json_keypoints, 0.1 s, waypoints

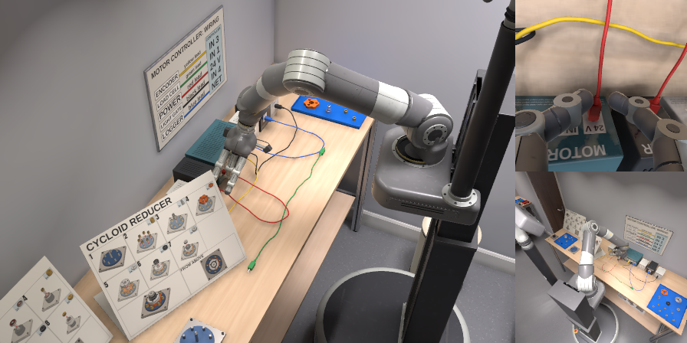R 637 -10 62, 23 18 -96, 4 98 19, 16, tips 0 -21 176, 30 121 161, 0 18 178, -30 118 162. Camera 126 1300 1346, 23 -70 -68, -96 -30 -1
{"arm": {"points": [609.8, -31.2, 176.8, 636.6, -27.2, 58.5, 638.0, 8.0, 65.4], "thumb": [0.0, -21.0, 175.6], "index": [30.3, 120.6, 160.6], "middle": [0.0, 18.2, 177.8], "ring": [-30.3, 118.4, 162.2]}}

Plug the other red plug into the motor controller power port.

{"arm": {"points": [587.8, -28.0, 186.8, 614.4, -28.1, 67.7, 616.0, 15.2, 76.2], "thumb": [0.0, -25.2, 176.4], "index": [30.3, 124.4, 157.2], "middle": [0.0, 22.3, 178.6], "ring": [-30.3, 124.8, 156.4]}}
